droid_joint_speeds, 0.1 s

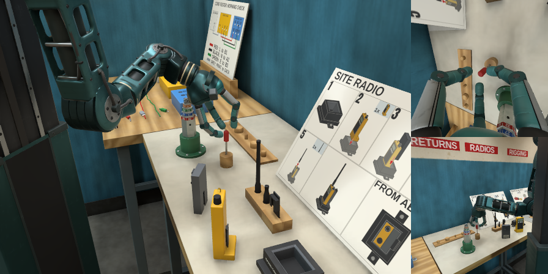R joints -91 2 102 -62 -85 -101, 225 357 116, 38 17 -91, -91 -12 -41, 32, tips 0 -24 152, 21 12 153, -21 12 152. Torso joints 834. Base. Camera 514 -451 482, -36 84 -42, 93 37 -5

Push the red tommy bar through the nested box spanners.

[0.00, -0.01, 0.01, 0.00, 0.00, 0.00, 0.78, 0.000, 0.000, 0.000, 0.000, 0.000, 0.000, 0.000, 0.000, 0.000, 0.000, 0.000, 0.000, 0.00]
